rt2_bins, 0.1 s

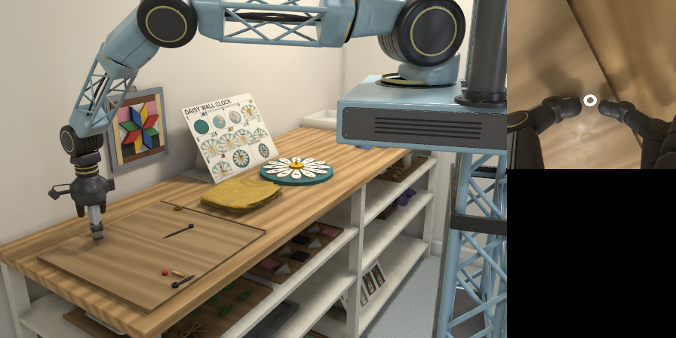R 864 124 20, 2 -2 -100, 72 -70 3, 21, tips 0 -25 158, 30 124 158, 0 19 160, -30 124 157. Base. Camera 4 1023 583, 37 -87 -32, -93 -38 -3

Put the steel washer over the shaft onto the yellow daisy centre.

0 128 128 128 128 128 128 222 128 128 128 128 128 128 128 128 128 128 128 128 128 128 128
